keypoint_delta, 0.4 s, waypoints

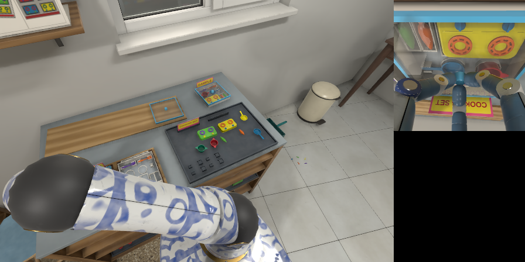R -412 710 266, -13 90 41, -99 -16 5, 8, tips 0 -14 145, 13 8 145, -6 4 142. Base. Camera 780, 0 79 61, 100 0 0

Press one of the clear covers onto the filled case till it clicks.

R500503502491501495507504495t501508496i492491495m501499499
